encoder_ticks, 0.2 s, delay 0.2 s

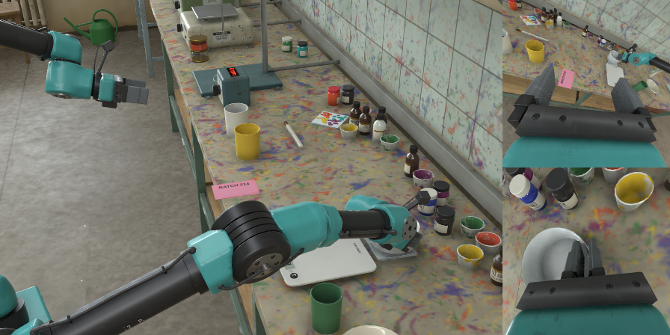R joints 2 65 50 145 -16 23, 944 -183 58, 78 3 -63, -5 -99 -10, 11. L joints 21 -2 116 89 31 70, 520 368 337, 91 -32 -27, -27 -94 20, 94. Camera 57 -1029 948, 42 76 -50, 87 -50 -4
2075,2783,2618,3697,1871,2312,11,2285,2029,3367,3057,2403,2843,94

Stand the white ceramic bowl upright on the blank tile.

2076,2787,2620,3692,1876,2318,0,2285,2029,3368,3057,2403,2843,94
